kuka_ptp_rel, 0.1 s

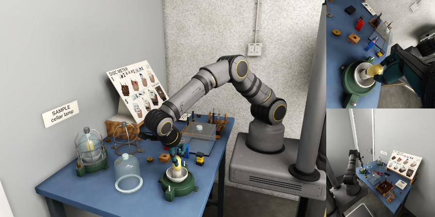R joints -47 40 11 77 -19 100 163, 331 287 105, 0 -1 -100, -22 -98 1, 11, tips 9 24 104, 13 56 105, 6 38 53. Torso joints 538. Base. Camera 89 897 532, 40 -85 -33, -91 -40 -6

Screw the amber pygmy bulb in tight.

PTP_REL {A1 -0.17, A2 -0.03, A3 0.05, A4 0.18, A5 0.15, A6 0.04, A7 0.23}
GRIP(0.6)
